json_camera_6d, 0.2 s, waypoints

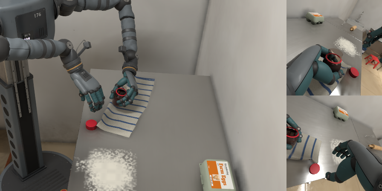R -192 23 1364, -8 78 62, 83 39 -39, 58, tips 15 11 124, 21 83 125, 4 84 125, -13 84 121, -27 86 109. L -107 18 1493, -64 74 -22, -71 -46 54, 25, tips 24 -26 123, 22 -65 123, 3 -67 124, -11 -44 55, -22 -42 50. Camera 1010, 8 -78 -61
{"right": {"position": [-0.192, 0.023, 1.364], "rotation": [0.548, -0.482, 0.683, 0.833, 0.390, -0.393], "gripper": 0.058, "thumb": [0.015, 0.011, 0.124], "index": [0.021, 0.083, 0.125], "middle": [0.004, 0.084, 0.125], "ring": [-0.013, 0.084, 0.121], "little": [-0.027, 0.086, 0.109]}, "left": {"position": [-0.107, 0.018, 1.493], "rotation": [-0.297, -0.499, -0.814, -0.708, -0.457, 0.539], "gripper": 0.025, "thumb": [0.024, -0.026, 0.123], "index": [0.022, -0.065, 0.123], "middle": [0.003, -0.067, 0.124], "ring": [-0.011, -0.044, 0.055], "little": [-0.022, -0.042, 0.050]}}

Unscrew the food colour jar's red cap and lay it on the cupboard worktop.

{"right": {"position": [-0.192, 0.032, 1.379], "rotation": [0.773, -0.342, 0.534, 0.629, 0.517, -0.580], "gripper": 0.058, "thumb": [0.015, 0.012, 0.124], "index": [0.021, 0.083, 0.126], "middle": [0.004, 0.084, 0.125], "ring": [-0.013, 0.084, 0.121], "little": [-0.027, 0.086, 0.109]}, "left": {"position": [-0.082, 0.007, 1.513], "rotation": [-0.296, -0.502, -0.813, -0.706, -0.458, 0.540], "gripper": 0.010, "thumb": [0.022, -0.071, 0.100], "index": [0.020, -0.045, 0.116], "middle": [0.005, -0.044, 0.114], "ring": [-0.010, -0.043, 0.056], "little": [-0.022, -0.042, 0.051]}}
